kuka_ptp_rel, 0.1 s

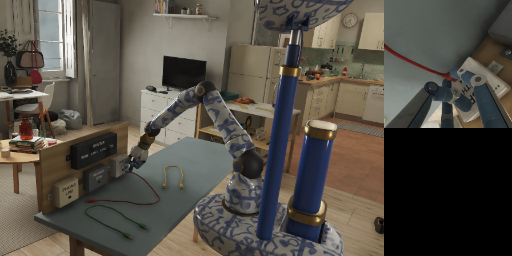R joints 26 43 19 95 -13 20 -6, 653 -94 61, 42 5 -90, 90 3 42, 20, tips 0 28 102, 12 5 148, -12 5 147. Torso joints 513. Base. Camera -215 1099 710, 41 -87 -27, -89 -44 8

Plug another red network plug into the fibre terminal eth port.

PTP_REL {A1 -0.17, A2 0.27, A3 -0.07, A4 -0.54, A5 -0.01, A6 0.25, A7 0.02}
GRIP(5.4)
